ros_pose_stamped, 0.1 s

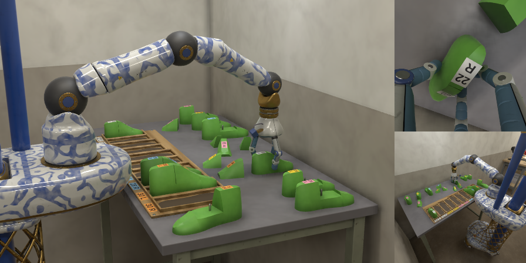R 675 32 878, -1 0 -100, -5 100 0, 40, tips 0 -41 147, 18 12 147, -17 13 147. Base. Camera -112 -1463 1456, 33 90 -27, 94 -35 -2
pose: {position: {x: 0.6754, y: 0.0318, z: 0.8782}, orientation: {x: 0.025, y: -1.000, z: -0.001, w: 0.003}}
gripper: {position: 0.0404}
thumb: {thumb_x: 0.0000, thumb_y: -0.0410, thumb_z: 0.1474}
index: {index_x: 0.0183, index_y: 0.0122, index_z: 0.1470}
middle: {middle_x: -0.0172, middle_y: 0.0132, middle_z: 0.1470}
base: {forward: 0.0000, left: 0.0000, turn_left: 0.000}

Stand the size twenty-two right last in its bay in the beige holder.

pose: {position: {x: 0.6616, y: 0.0528, z: 0.9182}, orientation: {x: 0.026, y: -1.000, z: -0.001, w: 0.003}}
gripper: {position: 0.0256}
thumb: {thumb_x: 0.0000, thumb_y: -0.0267, thumb_z: 0.1443}
index: {index_x: 0.0154, index_y: 0.0029, index_z: 0.1445}
middle: {middle_x: -0.0148, middle_y: 0.0035, middle_z: 0.1448}
base: {forward: 0.0000, left: 0.0002, turn_left: 0.000}
